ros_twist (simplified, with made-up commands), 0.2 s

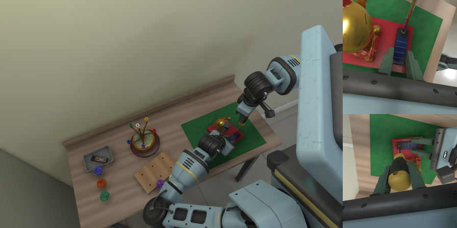R 427 37 977, 2 1 -100, -43 90 0, 33. L 411 90 826, 19 -65 -73, -96 -26 -2, 25. Base. Camera 86 445 1769, 51 -15 -84, -38 -92 -7

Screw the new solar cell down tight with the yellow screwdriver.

right_twist: {linear: {x: 0.002, y: -0.001, z: 0.000}, angular: {x: 0.02, y: 0.01, z: -2.08}}
right_gripper: {position: 0.015}
left_twist: {linear: {x: 0.000, y: 0.000, z: 0.000}, angular: {x: 0.00, y: 0.00, z: 0.00}}
left_gripper: {position: 0.019}
cmd_vel: {linear: {x: 0.000, y: 0.000}, angular: {z: 0.00}}
